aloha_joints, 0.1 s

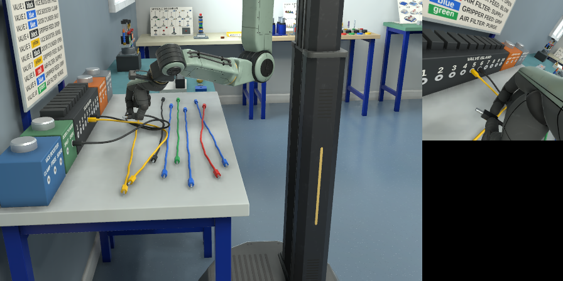R joints -39 -6 113 -49 -101 93, 468 97 941, 26 -6 -97, 44 -88 17, 0, tips 22 42 129, 24 67 132, 8 53 77, -13 51 69. Torso joints 768. Base. Camera 275 1443 1357, -3 -94 -35, -100 4 -1
[-0.680, -0.102, 1.972, -0.858, -1.768, 1.621, 0.00, 0.022, 0.042, 0.129, 0.024, 0.067, 0.132, 0.008, 0.053, 0.077, -0.013, 0.051, 0.069, 0.768, 0.000, 0.000, 0.000]

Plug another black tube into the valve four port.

[-0.612, -0.026, 1.869, -0.899, -1.831, 1.682, 0.00, 0.025, 0.063, 0.117, 0.028, 0.048, 0.119, 0.008, 0.053, 0.077, -0.013, 0.051, 0.069, 0.768, 0.000, 0.000, 0.000]
